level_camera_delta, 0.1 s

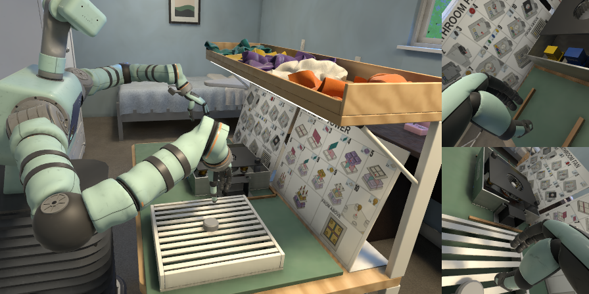R 13 391 678, 1 100 0, 38 -1 92, 44, tips 12 11 105, 18 68 105, 4 68 106. L -78 374 1232, 0 100 0, -100 0 -1, 26, tips 12 -20 104, 18 -58 105, 4 -58 105. Base. Camera 521, 2 37 93, 100 -4 0

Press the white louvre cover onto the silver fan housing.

R484515463499486501500i500500500m500500500 L500501500500500500501t500500500i500500500m500500500 B500500500
